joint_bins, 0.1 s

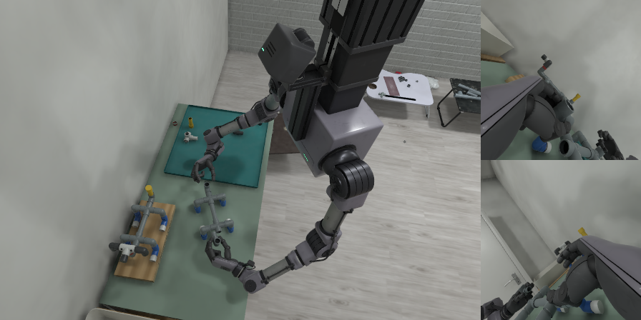R joints -8 26 72 140 -66 -49, 380 -212 159, 8 99 -7, 94 -5 33, 55, tips 15 12 125, 24 82 125, 5 82 125, -11 40 66, -27 38 60. L joints 1 9 69 118 -64 -33, 429 80 146, -4 -100 3, -99 4 -16, 20, tips 15 -27 124, 22 -62 125, 5 -63 125, -12 -43 56, -28 -41 51. Torso joints 586. Base. Camera 539 560 1428, -22 -53 -82, -94 35 3

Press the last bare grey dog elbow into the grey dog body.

132 128 117 122 126 141 147 128 128 128 128 128 128 128 128 128 128 128 128 128 128 128 129 129 122 127 125 130 15 128 128 128 128 128 128 128 128 128 128 128 128 128 128 128 128 128 128 128
